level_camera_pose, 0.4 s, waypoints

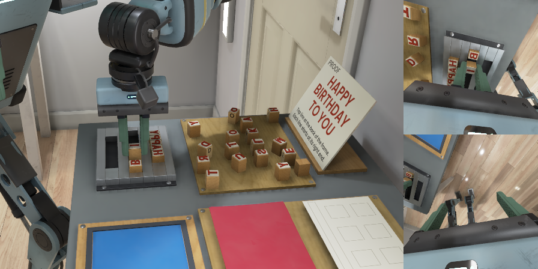R -301 299 564, 0 100 0, -59 0 -81, 110. L -99 452 725, 0 100 0, -99 0 -16, 20. Base. Camera 493, 2 51 86, 100 -4 0
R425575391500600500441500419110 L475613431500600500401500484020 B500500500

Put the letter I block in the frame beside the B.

L475615430499600500401499485000
